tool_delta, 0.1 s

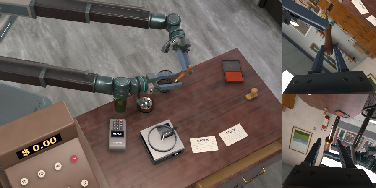R 213 1395 895, 93 21 31, -36 25 90, 48. L 257 1355 919, 21 4 -98, 70 69 18, 27. Camera 1607, 4 86 51, 100 -5 0

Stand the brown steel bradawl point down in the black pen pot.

R499502500500500500500 L499500498500500501473
